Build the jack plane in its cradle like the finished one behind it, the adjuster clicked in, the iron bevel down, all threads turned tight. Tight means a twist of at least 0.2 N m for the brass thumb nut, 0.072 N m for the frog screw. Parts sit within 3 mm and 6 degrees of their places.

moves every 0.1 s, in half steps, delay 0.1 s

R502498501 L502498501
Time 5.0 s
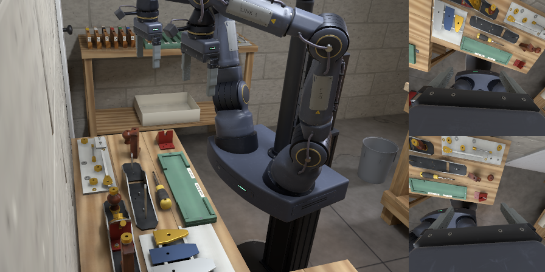C528 R459606571500600500447500585110e516562623 L499597500500600500447500585110e575559494

R503492499 L503494499
R504480500e500482500 L503480499e500482500
R504466500e501464503 L504466500e503464499
R504460502e501456503 L504460502e503456499
R502470501e500466500 L504470502e500466500
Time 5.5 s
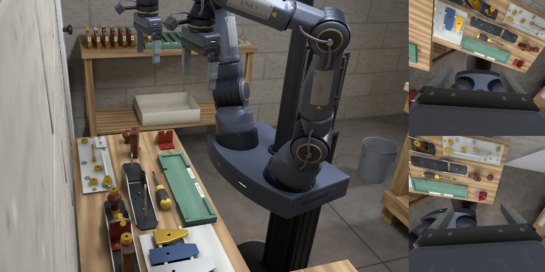C528 R459601571500600500447500585110e516559623 L500592500500600500447500585110e575556494

R502484501 L502484501
hold
hold
hold
hold
R503498499 L503498499 B500501499
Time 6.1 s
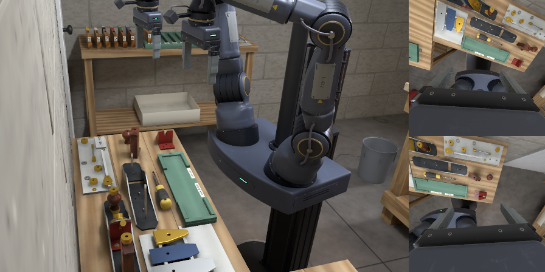C528 R459598571500600500447500585110e516554623 L499590500500600500447500585110e575551494

B501506489
B502516472
B504527454
B505535442
B506538439
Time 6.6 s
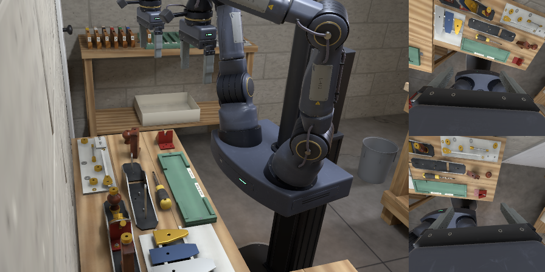C528 R462598574500600500454500589110e523554621 L497590500500600500454500589110e572551488

B506535443
B505527454
B502516472
hold
hold
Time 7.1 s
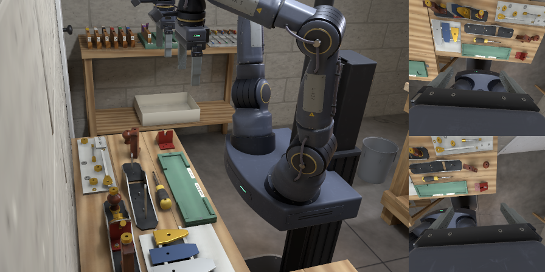C528 R471598577500600500470500595110e539554614 L493590498500600500470500595110e564551475

hold
hold
hold
hold
hold
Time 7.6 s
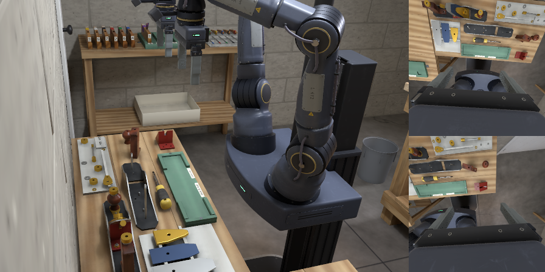C528 R471598578500600500470500595110e539554614 L493590499500600500470500595110e564551475

hold
R499518512 L493524503500486500500
R496538528500500500482 L482554508500468500480
R492558545 L473582512500452500500
R489570555500500500466 L468594515500444500462
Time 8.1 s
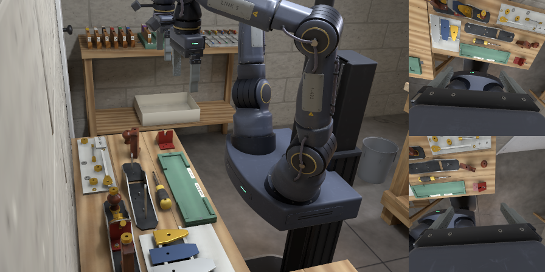C528 R470603582500600500470500595110e540555615 L490597500500600500456500590110e564552475

R489576557 L468600515500442500500
R488578559500500502466 L465606517500440500460
R486576558 L466602515500440502500
R488578561500500500478 L466602515500440502500
R488580559 L466604515500438502500
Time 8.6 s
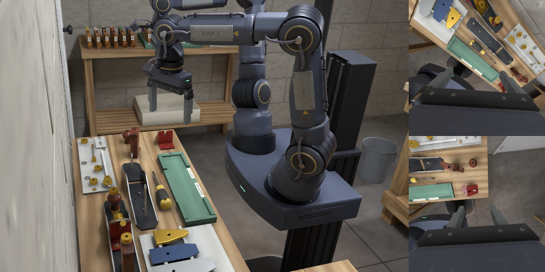C528 R466624597500600499470501595052e542555616 L481624504501600500417501555110e555553480

R486578558502500500495 L464604514500438502460
R487574556 L466602515501440502460
R490572553 L466602515501440502460
R492560543 L466602515500440500460
R494544534 L466598515500442500468
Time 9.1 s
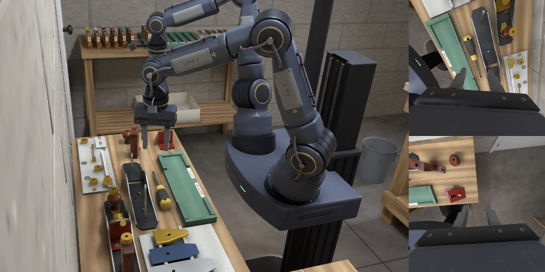C528 R463644612501600500470500595040e535554611 L471651508500600500400500504043e541557490

R498522518 L471584512500452502500
L480562508500464502500
L489534504501478502500
hold
hold
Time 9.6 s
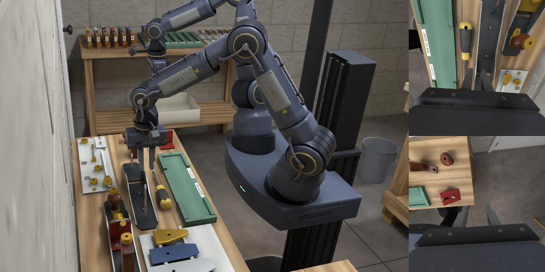C528 R462648615500600500470500595040e532554609 L465668510500600500405500470018e529565499

R502498499
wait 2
L504498499
R505496497 L504496499
L504496499
hold
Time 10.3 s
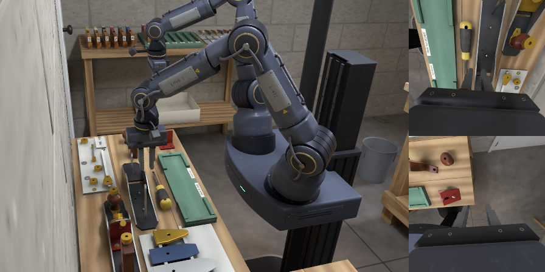C528 R462648615500600500470500595040e532554609 L465668510500600500404500471018e529565499

hold
hold
L504518499500500500497
L504534499
L504546499
L502546499500500500500
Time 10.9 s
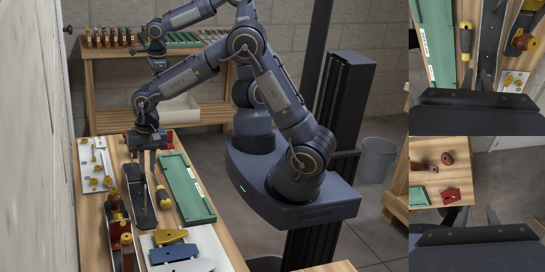C528 R462648615500600500470500595040e532554609 L465671510500600500404500471018e528566499

L502546499
L502544499
L502544499
L502540499
L502524499500500500500
